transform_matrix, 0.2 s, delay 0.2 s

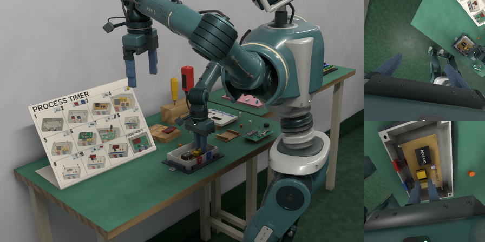R 322 -53 36, -2 -1 -100, 93 -38 -1, 18. L 320 344 439, 0 0 -100, 0 -100 0, 110. Base. Camera -289 1429 818, 39 -84 -38, -91 -40 -4
right matrix: 0.377 0.926 -0.017 0.322 0.926 -0.377 -0.008 -0.053 -0.014 -0.013 -1.000 0.036; gripper: 0.018
left matrix: 1.000 0.001 0.001 0.320 0.001 -1.000 0.000 0.344 0.001 0.000 -1.000 0.439; gripper: 0.110
base: 0.000 0.000 0.000

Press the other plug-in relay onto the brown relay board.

right matrix: 0.355 0.935 -0.006 0.326 0.935 -0.355 -0.007 -0.056 -0.009 -0.003 -1.000 0.033; gripper: 0.000
left matrix: 1.000 0.001 0.000 0.321 0.001 -1.000 0.000 0.345 0.000 0.000 -1.000 0.438
